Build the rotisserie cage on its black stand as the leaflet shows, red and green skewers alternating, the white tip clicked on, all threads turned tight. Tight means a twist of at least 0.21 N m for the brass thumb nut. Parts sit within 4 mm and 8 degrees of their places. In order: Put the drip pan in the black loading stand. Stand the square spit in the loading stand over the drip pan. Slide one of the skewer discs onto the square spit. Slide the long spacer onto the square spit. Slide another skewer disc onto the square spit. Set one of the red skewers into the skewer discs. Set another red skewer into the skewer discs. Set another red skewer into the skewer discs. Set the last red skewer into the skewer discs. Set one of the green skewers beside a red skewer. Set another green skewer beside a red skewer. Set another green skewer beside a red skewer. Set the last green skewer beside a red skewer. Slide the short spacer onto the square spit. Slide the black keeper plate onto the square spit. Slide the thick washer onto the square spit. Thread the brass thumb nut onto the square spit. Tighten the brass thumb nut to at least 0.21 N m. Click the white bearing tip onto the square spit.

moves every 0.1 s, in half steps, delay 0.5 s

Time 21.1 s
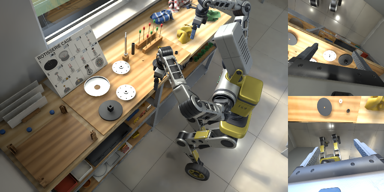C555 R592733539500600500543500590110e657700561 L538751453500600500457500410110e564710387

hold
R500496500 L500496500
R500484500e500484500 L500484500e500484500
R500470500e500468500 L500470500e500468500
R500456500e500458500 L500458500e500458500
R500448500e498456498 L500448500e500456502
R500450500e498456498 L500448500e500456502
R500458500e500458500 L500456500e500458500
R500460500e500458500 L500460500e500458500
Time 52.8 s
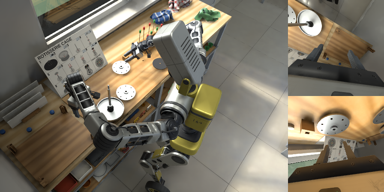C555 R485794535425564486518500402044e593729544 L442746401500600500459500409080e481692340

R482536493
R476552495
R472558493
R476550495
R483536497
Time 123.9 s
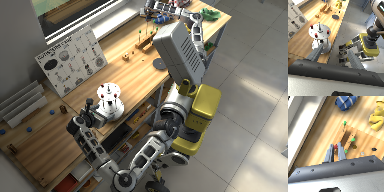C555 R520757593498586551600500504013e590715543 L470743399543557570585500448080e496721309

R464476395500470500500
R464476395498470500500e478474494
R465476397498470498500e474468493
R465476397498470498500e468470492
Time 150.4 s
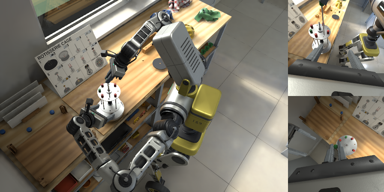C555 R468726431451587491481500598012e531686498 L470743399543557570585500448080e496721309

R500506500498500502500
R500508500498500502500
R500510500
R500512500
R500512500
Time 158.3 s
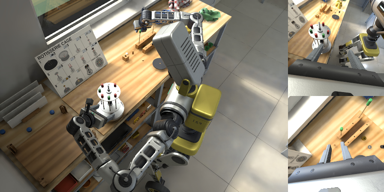C555 R508762575486587547596500529030e588715543 L470743399543557570585500448080e496721308

hold
hold
R497514507
R497528513
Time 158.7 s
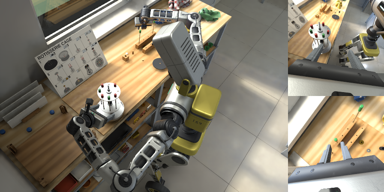C555 R511766585491587549598500518030e586715543 L470743399543557570585500448080e496721308

R497534517
R496534519
R496534519
R497532517e492514502
R497526513e494514501
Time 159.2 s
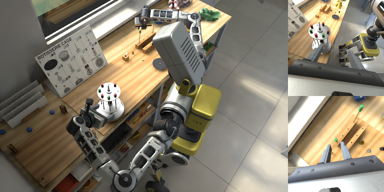C555 R510767586491587549598500518030e586715543 L470743399543557570585500448080e496721309

R498520511e496510501
R499510506
hold
hold
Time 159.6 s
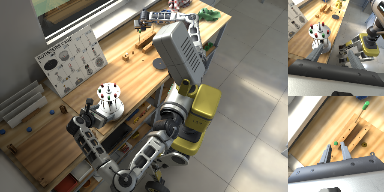C555 R510775590491587549598500518030e583717544 L470743399543557570585500448080e496721309

R500500500500500500470
hold
hold
hold
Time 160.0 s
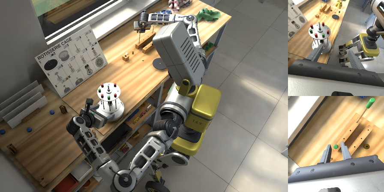C555 R509779592491587549598500518030e582719544 L470743399543557570585500448080e496721309

hold
R500500500500500500500
hold
hold
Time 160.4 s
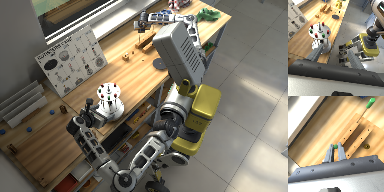C555 R509779592491587549598500518012e582719544 L470743399543557570585500448080e496721309

R500478500
R500452500
R499430496500498500500
R495422487500496500500
R485434454500488500500
R472450422500476500500
R468462404500472500500
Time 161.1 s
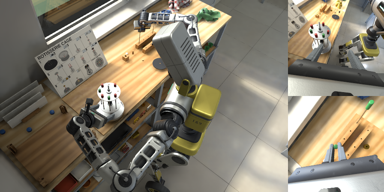C555 R509774592491587549598500518013e583718544 L470743399543557570585500448080e496721309

R468470400500470500500
R465472399500470500500e495482497
R465472399498470498500e487476495
R465470399500470498500e480476494
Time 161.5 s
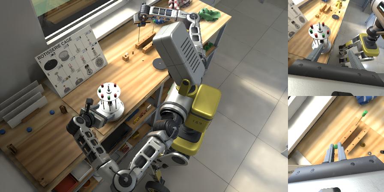C555 R506760583486586548596500528013e585715543 L470743399543557570585500448080e496721309

R465472399500470500500e478478494
R465470397498470500500
R467470398498468500500
R467470398500468500500
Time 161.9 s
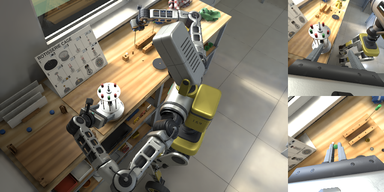C555 R500754563476586545589500546013e585713543 L470743399543557570585500448080e496721309

R467470398500470500500
R467470398500470500500e459466480
R467472398498470500500e458466476
R467470397498470500500e454468475
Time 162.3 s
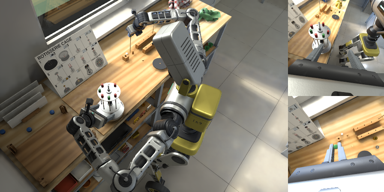C555 R492748541467587538576500565013e580708541 L470743399543557570585500448080e496721309

R467470398500470500500e451470471
R467470398500470500500e451472469
R467470398500470500500e450474465
R469470396500468500500e449474461
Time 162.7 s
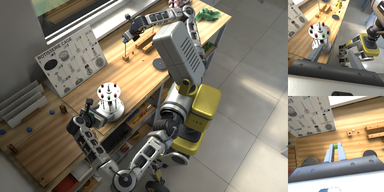C555 R484741516459587528556500583013e569700537 L470743399543557570585500448080e496721309

R469470396498468500500e451478459
R469470398498470500500e450480455
R469472398500470502500e449482451
R470472400500470502500e453484448
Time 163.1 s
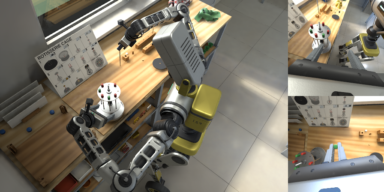C555 R478735496454587520539500592013e561695532 L470743399543557570585500448080e496721309

R472474410500474500500e458488451
R481492437498482500500e469496468
R491512467498490500500
R496512489
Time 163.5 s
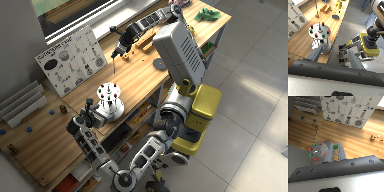C555 R471728474451587508517500599013e549689522 L470743399543557570585500448080e496721309

R500504498500498500500
R500500500
hold
hold
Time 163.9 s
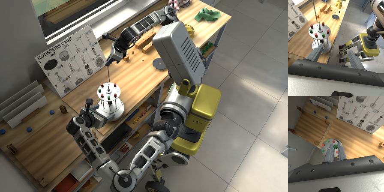C555 R466725457450587500500500600013e540687512 L470743398543557570585500448080e496721309

R500508500500500502500
R502518498
R502528498
R500536500502500500500
R500556500
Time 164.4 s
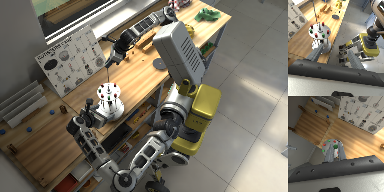C555 R466726456450587499499500600013e539688512 L470743399543557570585500448080e496721309

R500576500
R500584500
R500582500
R500572500e489522504
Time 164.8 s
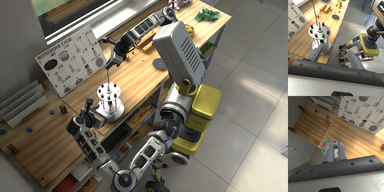C555 R466731456449586499498500600013e538689513 L470743399543557570585500448080e496721308

R500558500
R502544500
R500536500
R500528500
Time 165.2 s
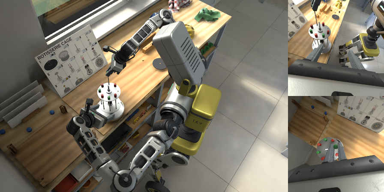C555 R466745456449586500499499600013e536694514 L470743399543557570585500448080e496721308

R502524500
R500514500
R500504500
hold
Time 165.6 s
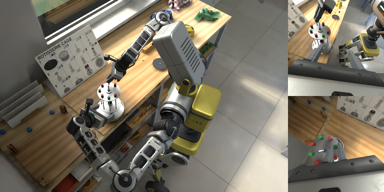C555 R466758456449586500499499600013e534699515 L470743399543557570585500448080e496721308

hold
R500498500500500500511
hold
hold
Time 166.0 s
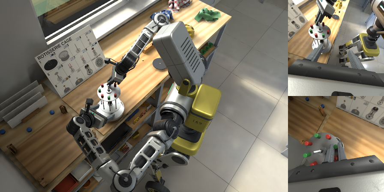C555 R466763456449586500498499600013e532701515 L470743399543557570585500448080e496721308

hold
R506488501
R518468500
R534456518500506500507
R545460550500514500500
R547476582500520500500
